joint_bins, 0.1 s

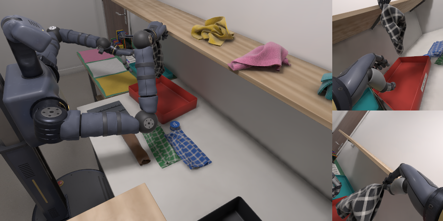R joints 76 13 -27 101 50 -72 15, 590 18 1226, 50 50 -71, 50 50 71, 0, tips 13 40 125, 22 51 126, 7 49 127, -13 47 122, -28 49 110. L joints 123 72 -121 122 83 -18 28, 528 180 1012, 32 -43 -85, -73 45 -50, 57, tips 15 -12 124, 21 -81 125, 4 -86 125, -12 -84 122, -27 -85 109. Torso joints 586. Base. Camera 154 -889 1588, 37 69 -62, 89 -47 1

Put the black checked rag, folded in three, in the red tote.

128 128 128 128 128 128 128 0 128 128 128 128 128 128 128 128 128 128 128 128 128 128 128 125 127 129 125 137 132 129 134 128 128 128 128 128 128 128 127 128 128 130 128 128 128 128 128 128 128 128
